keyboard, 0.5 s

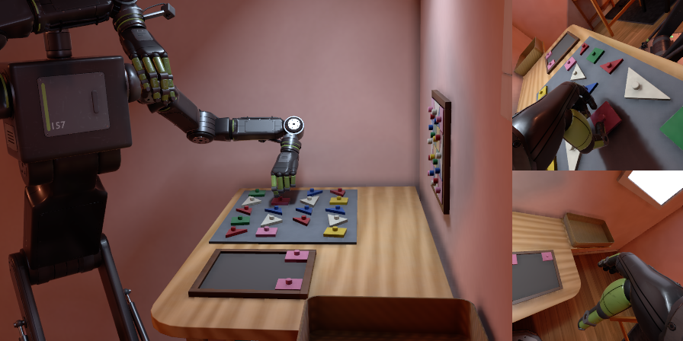R -212 113 1229, 0 100 0, 56 0 -83, 96, tips 15 -12 123, 21 106 124, 4 106 125, -13 107 122, -28 104 102. L 49 501 1781, -1 100 0, 36 0 93, 14, tips 17 -26 106, 17 -68 108, 7 -44 74, -10 -40 66, -21 -39 60. Base. Camera 1311, -1 23 97, 100 6 0

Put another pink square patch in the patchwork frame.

L> f12 s2 x7 thumb 1 -6 0 index 2 5 1
